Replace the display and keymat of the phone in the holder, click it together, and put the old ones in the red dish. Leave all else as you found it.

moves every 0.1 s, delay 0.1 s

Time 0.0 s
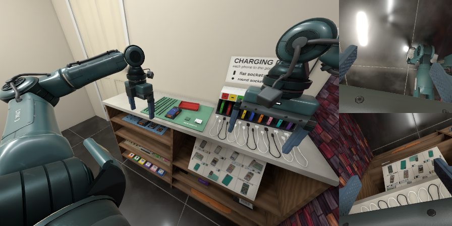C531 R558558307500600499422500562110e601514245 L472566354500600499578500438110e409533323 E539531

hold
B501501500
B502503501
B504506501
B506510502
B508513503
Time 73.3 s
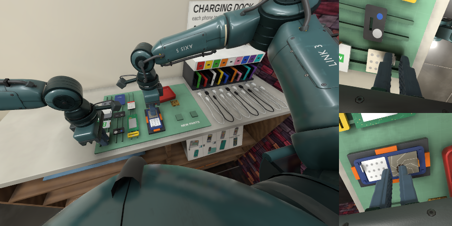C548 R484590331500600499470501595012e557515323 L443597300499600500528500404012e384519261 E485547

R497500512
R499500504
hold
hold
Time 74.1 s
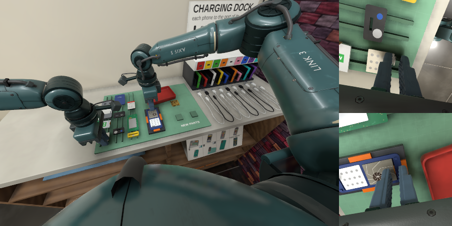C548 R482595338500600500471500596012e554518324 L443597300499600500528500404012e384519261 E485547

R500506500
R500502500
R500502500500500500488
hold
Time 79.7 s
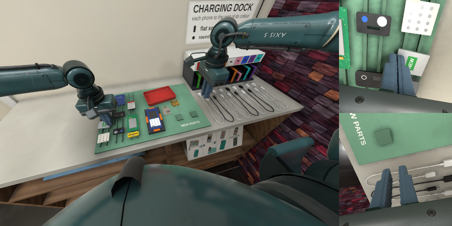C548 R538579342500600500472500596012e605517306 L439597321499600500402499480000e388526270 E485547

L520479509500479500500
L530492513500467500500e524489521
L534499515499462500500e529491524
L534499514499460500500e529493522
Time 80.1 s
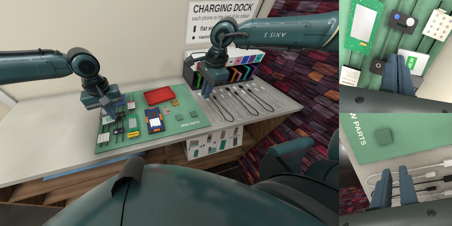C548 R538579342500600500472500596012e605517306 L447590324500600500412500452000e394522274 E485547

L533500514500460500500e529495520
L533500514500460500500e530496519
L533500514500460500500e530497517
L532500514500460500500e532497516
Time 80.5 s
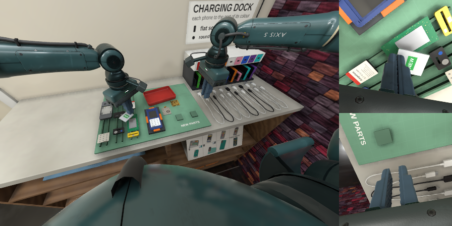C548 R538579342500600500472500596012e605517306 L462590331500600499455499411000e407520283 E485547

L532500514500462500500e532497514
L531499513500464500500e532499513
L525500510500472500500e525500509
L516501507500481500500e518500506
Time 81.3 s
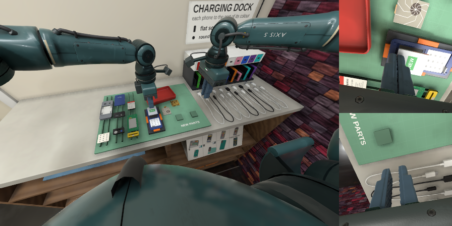C548 R538579342500600500472500596012e605517306 L480590339499600499529499404000e426518292 E485547

L500500500
hold
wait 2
L501504501503500498500
L502508501505500497500
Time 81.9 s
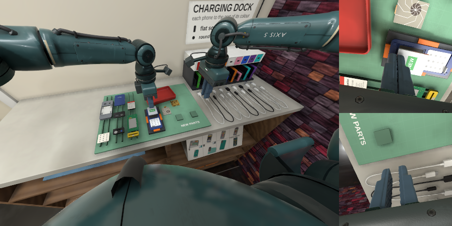C548 R538579342500600500472500596012e605517306 L480590339499600499529500404000e426519292 E485547

L501509500505500497500
L500508500504500498500
L500506500
L500504500
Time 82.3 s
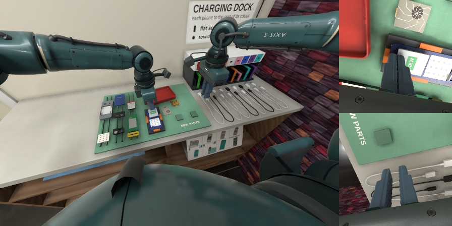C548 R538579342500600500472500596012e605517306 L481593340503600507529505404000e423519291 E485547

L499502498
L498501495
L498501496498500501500
L499502498495500502500
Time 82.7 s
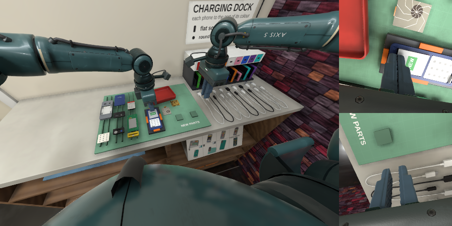C548 R538579342500600500472500596012e605517306 L481594339503600507529506404000e422520291 E485547

L500503499494500503500
L501503499495500503500
hold
L501501500
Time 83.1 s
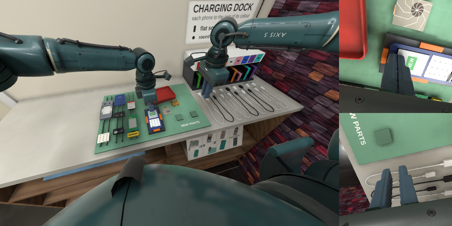C548 R538579342500600500472500596012e605517306 L480595339500600501529501404000e426521292 E485547

hold
L500501500499500500512
hold
hold
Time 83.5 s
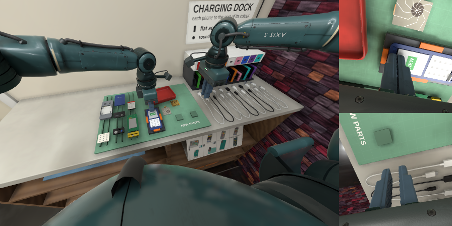C548 R538579342500600500472500596012e605517306 L481595339499600499529499404004e426521292 E485547

hold
hold
hold
L500491500
L499483498
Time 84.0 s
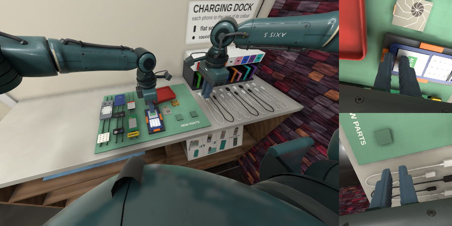C548 R538579342500600500472500596012e605517306 L481595339499600499529499404012e426522292 E485547

L490486490e486486491
L479496479e474487487
L470500471e464489482
L465499467e460490478
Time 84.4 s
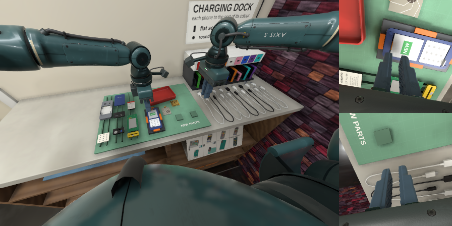C548 R538579342500600500472500596012e605517306 L478590336499600499529499404012e420517289 E485547

L464499465500501500500e460492475
L464500465e461494472
L464500465500500500500e463495470
L464499465e464497467
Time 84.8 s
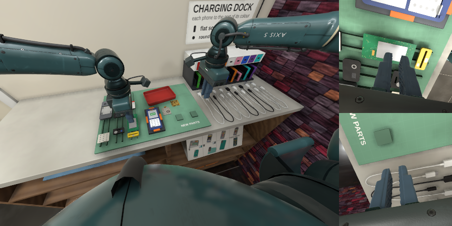C548 R538579342500600500472500596012e605517306 L463590321500600500528500404012e403513278 E485547

L466499466e467499466
L469501470
L478502479
L486504487
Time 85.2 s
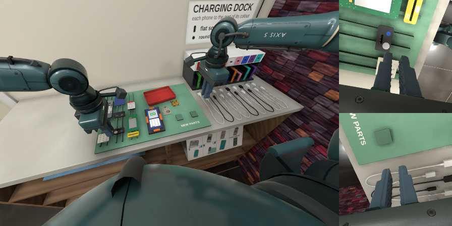C548 R538579342500600500472500596012e605517306 L447590304500600500528500404012e388513263 E485547

L493503494
hold
L499500500
L500500500
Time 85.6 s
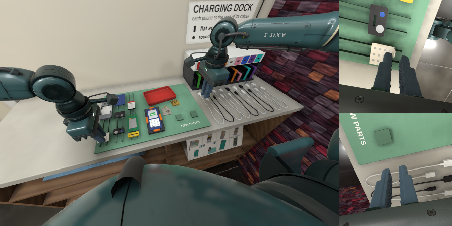C548 R538579342500600500472500596012e605517306 L443591300500600500528500404012e385514259 E485547

hold
hold
L500508500
L500516500
L500516500
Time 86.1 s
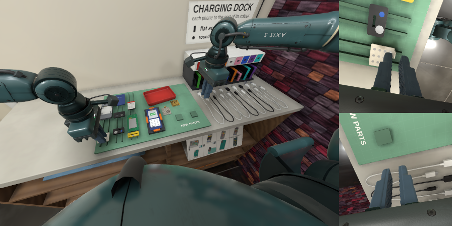C548 R538579342500600500472500596012e605517306 L443594300500600500528500404012e385515260 E485547

L500511500
L500505500
L500502500
hold
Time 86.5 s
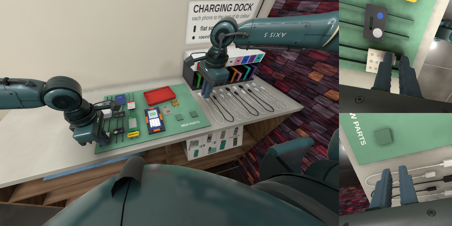C548 R538579342500600500472500596012e605517306 L443598300500600500528500404012e385517261 E485547

L500500500500500500488
hold
hold
hold
hold
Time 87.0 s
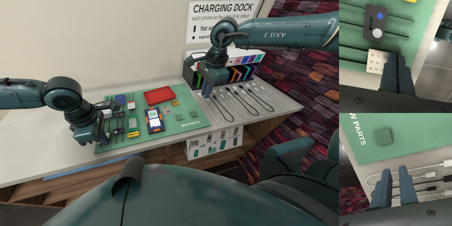C548 R538579342500600500472500596012e605517306 L443598300500600500528500404000e385517261 E485547

hold
L503486501e504490499
L509475503
L525480509
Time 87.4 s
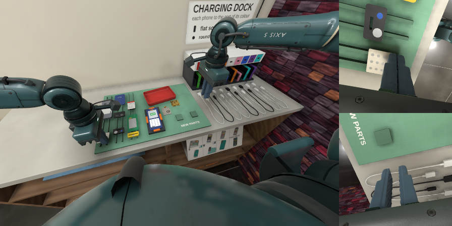C548 R538579342500600500472500596012e605517306 L443596300500600499528499404000e386516261 E485547

L540491514
L548498516e538493537
L549500517500499500500e541495535
L549500517e541498531
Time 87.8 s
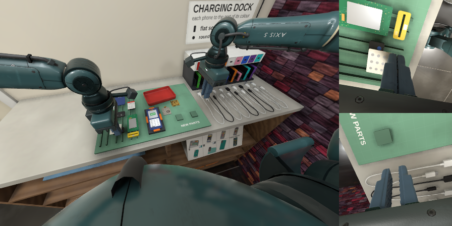C548 R538579342500600500472500596012e605517306 L458590306499600499528500404000e397511272 E485547

L548499517e541500527
L546499516e541502524
L543500515e538504520
L533500512e529504513
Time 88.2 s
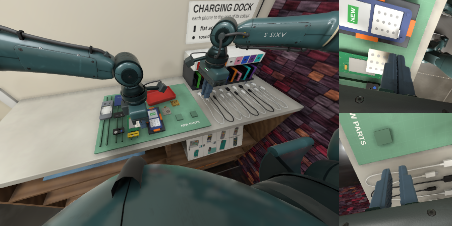C548 R538579342500600500472500596012e605517306 L477589313499600500529500404000e416511285 E485547

L521500507e519503508
L511500504e509500503
Le503500501
L501500501
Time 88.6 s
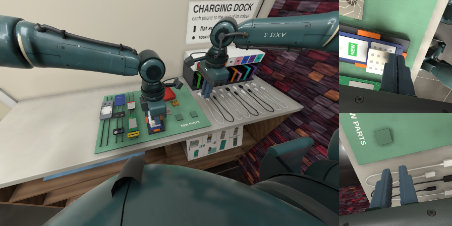C548 R538579342500600500472500596012e605517306 L489590317499600500529500404000e425512289 E485547

hold
hold
L500507499500501499500
L499513499
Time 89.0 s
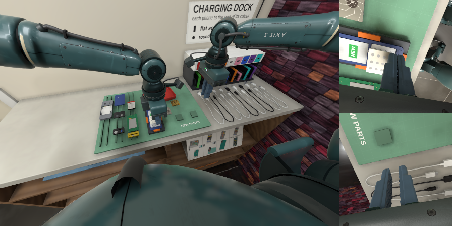C548 R538579342500600500472500596012e605517306 L490590318499600500529500404000e425512289 E485547

L499512500
L500508500501500500500
hold
L500501500500500500512
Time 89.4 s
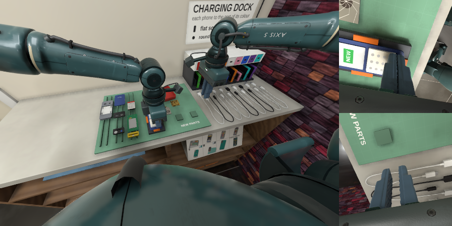C548 R538579342500600500472500596012e605517306 L490594318500600501528500404000e425515290 E485547

hold
hold
hold
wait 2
L500491500
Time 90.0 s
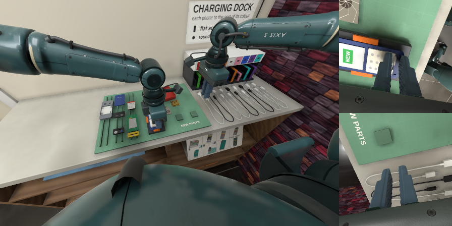C548 R538579342500600500472500596012e605517306 L490595318500600500528500404012e425515290 E485547

L499484500500499500540
L493488502500490500540
L486496503500479500540e492492494
L481500504499471500500e490492493
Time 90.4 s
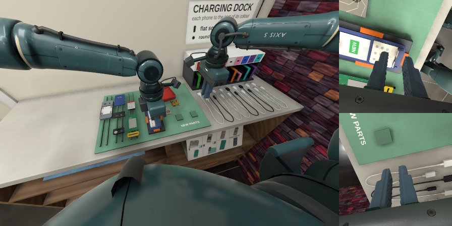C548 R538579342500600500472500596012e605517306 L489590318500600501534500406023e424513289 E485547

L479500504499467500500e489492492
L479500504500465500500e489492492
L479500504500465500500e489492492
L479500504499464500500e490493492
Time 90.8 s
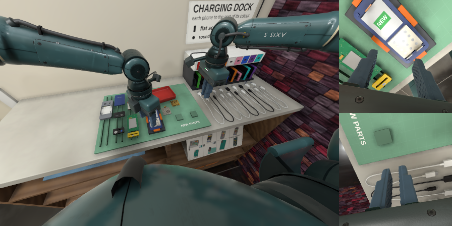C548 R538579342500600500472500596012e605517306 L480590320500600501574500433054e419509285 E485547

L479500505499464500500e491493492
L479500505499465501500
L479500504500465501500
L479500504500466500500
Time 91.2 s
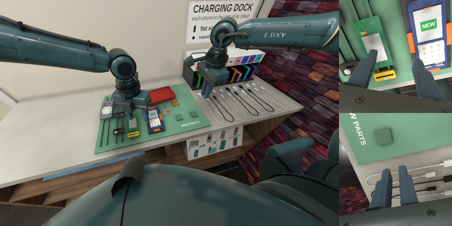C548 R538579342500600500472500596012e605517306 L470590322500600500599500487054e415506282 E485547

L481501504500470500500e493494492
L486504503500479500500e497496496
L493507502500488500500e499500500
L497506501
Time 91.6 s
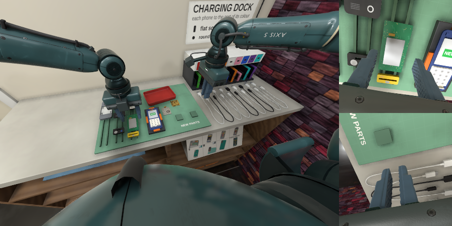C548 R538579342500600500472500596012e605517306 L462591323500600500597500526054e411504279 E485547

L499503500
hold
hold
hold
L500508501
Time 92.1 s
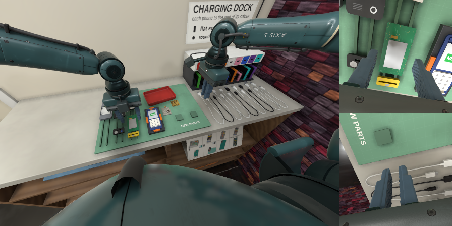C548 R538579342500600500472500596012e605517306 L462592323500600500596500528054e411505279 E485547

L499515501
L500515501
L500511501500500501500
L500506500
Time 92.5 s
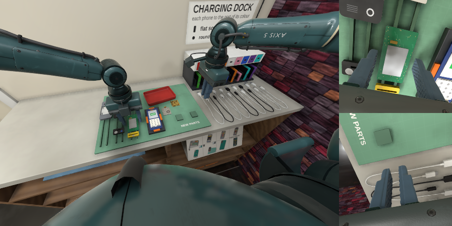C548 R538579342500600500472500596012e605517306 L462598323500600500596500528054e412507281 E485547

hold
hold
L500500500500500500460
L500500500500500500460
L500500500500500500460
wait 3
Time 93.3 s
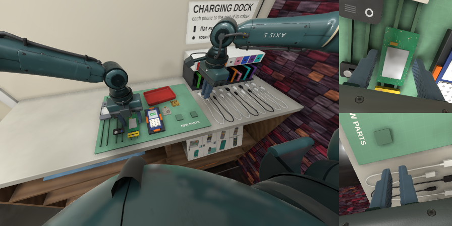C548 R538579342500600500472500596012e605517306 L462599323499600500596501528054e412508281 E485547

L500500500500500500460
L500500500500500500490
L500500500500500500490
L500500500500500500490
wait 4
L502486500
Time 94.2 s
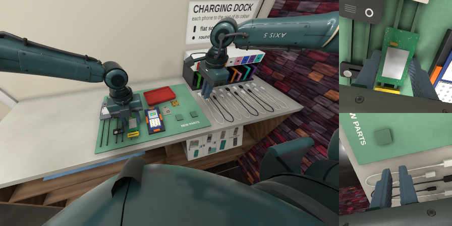C548 R538579342500600500472500596012e605517306 L462599323499600500596501528043e412508281 E485547

L506474499e503487493
L521478498e514488500
L535489497e524494508
L533497497e523497509
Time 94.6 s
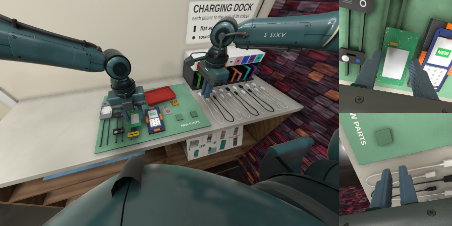C548 R538579342500600500472500596012e605517306 L468590323499600500596501528043e415504280 E485547

L523500498e516499506
L512500499500500499500
L505500499
hold
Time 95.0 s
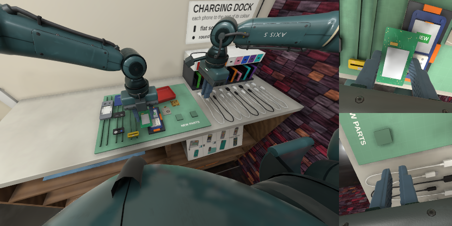C548 R538579342500600500472500596012e605517306 L477590322499600500596501528043e422503283 E485547

hold
hold
L510502508
L519504515
L518508513
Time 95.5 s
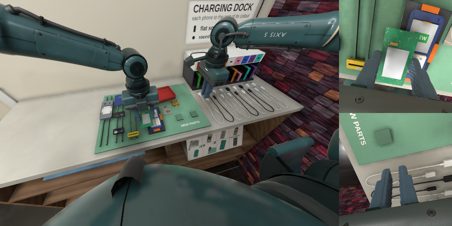C548 R538579342500600500472500596012e605517306 L477590323500600500596500528043e424504284 E485547

L511511508
L505511504
L501509502
L500506500
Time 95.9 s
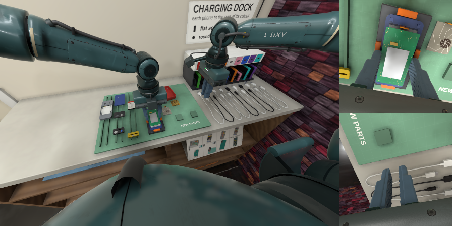C548 R538579342500600500472500596012e605517306 L484594328499600500596501528043e429508288 E485547

hold
hold
L500501500
L500501500500501500511
hold
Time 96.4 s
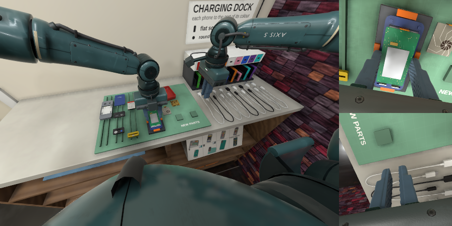C548 R538579342500600500472500596012e605517306 L484595328499600500596501528043e430509289 E485547

hold
hold
L499500500
L499496500e500496498
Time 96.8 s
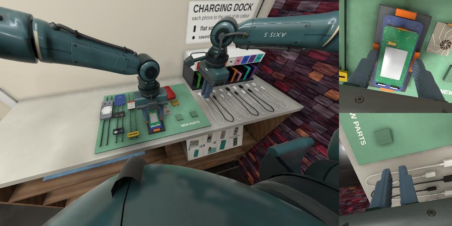C548 R538579342500600500472500596012e605517306 L484595328499600500596501527054e430509289 E485547

L499492500500499499466e499494497
L500493500
hold
hold
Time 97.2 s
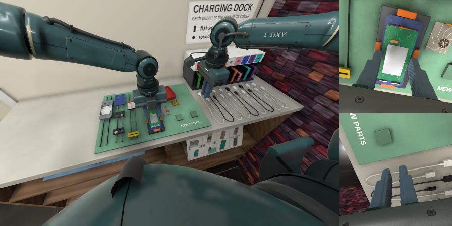C548 R538579342500600500472500596012e605517306 L484593328500600500596500528040e429507288 E485547

hold
hold
hold
L500503500
L500507500
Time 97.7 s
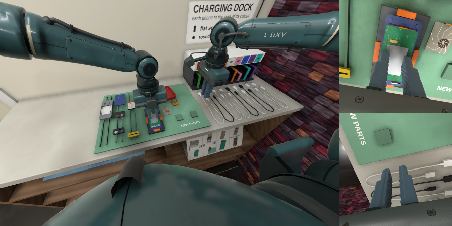C548 R538579342500600500472500596012e605517306 L484593328500600500596500528020e429507288 E485547

L499510499
L499514499
L498518498
L498521498
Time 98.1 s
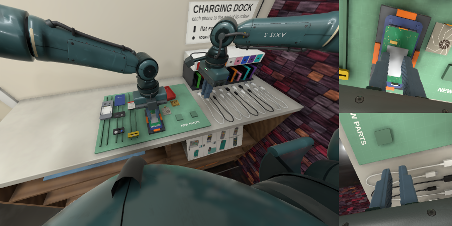C548 R538579342500600500472500596012e605517307 L484594328500600501596499528020e429508289 E485547

L498521498
hold
hold
L499512499
L499502499
